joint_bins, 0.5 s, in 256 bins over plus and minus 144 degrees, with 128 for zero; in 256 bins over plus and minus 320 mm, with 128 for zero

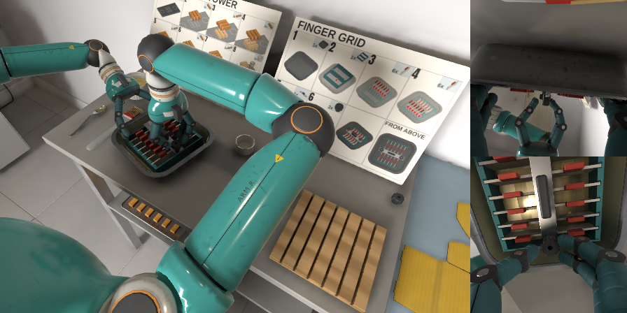R joints 131 56 -78 104 107 -91 108, 476 -69 74, 1 1 -100, 86 -52 0, 23, tips 0 -21 145, 12 19 146, -12 20 146. L joints 115 58 -87 72 -19 76 0, 536 42 49, -41 -78 -48, 90 -43 -6, 126, tips 0 73 146, 12 -73 146, -12 -73 146. Torso joints 340. Camera 68 -328 594, 61 15 -78, 29 -96 4

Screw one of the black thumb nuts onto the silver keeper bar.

125 128 131 128 127 126 93 55 128 127 128 128 128 128 128 128 128 128 128 128 128 128 128 128 254 128 128 128 128 128 128 128 128 128 128
